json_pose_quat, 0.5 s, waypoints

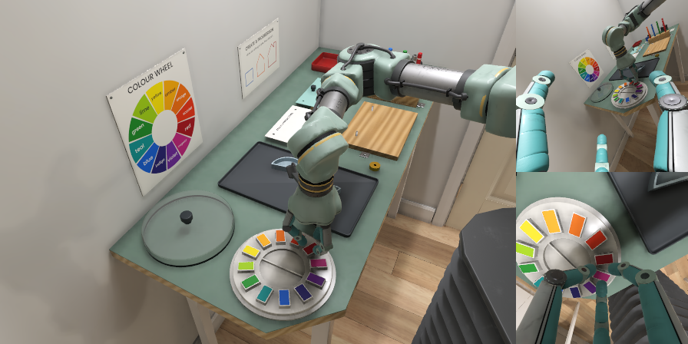R 399 -240 864, -1 0 -100, -99 12 1, 22, tips 0 -19 146, 17 9 147, -17 9 147. L 425 108 1051, 23 -97 -7, -97 -22 -4, 142, tips 0 82 147, 71 -41 147, -71 -41 147. Base. Camera 476 229 1460, 4 -75 -66, -100 0 -6
{"right": {"position": [0.399, -0.240, 0.864], "rotation": [0.004, 0.663, -0.749, -0.003], "gripper": 0.022, "thumb": [0.000, -0.019, 0.146], "index": [0.017, 0.009, 0.147], "middle": [-0.017, 0.009, 0.147]}, "left": {"position": [0.425, 0.108, 1.051], "rotation": [0.413, 0.564, -0.466, 0.542], "gripper": 0.142, "thumb": [0.000, 0.082, 0.147], "index": [0.071, -0.041, 0.147], "middle": [-0.071, -0.041, 0.147]}, "base": [0.000, 0.000, 0.000]}

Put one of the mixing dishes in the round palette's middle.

{"right": {"position": [0.410, -0.364, 0.869], "rotation": [0.002, 0.401, -0.916, 0.001], "gripper": 0.023, "thumb": [0.000, -0.019, 0.147], "index": [0.017, 0.010, 0.147], "middle": [-0.017, 0.010, 0.147]}, "left": {"position": [0.425, 0.107, 1.051], "rotation": [0.413, 0.565, -0.466, 0.541]}}
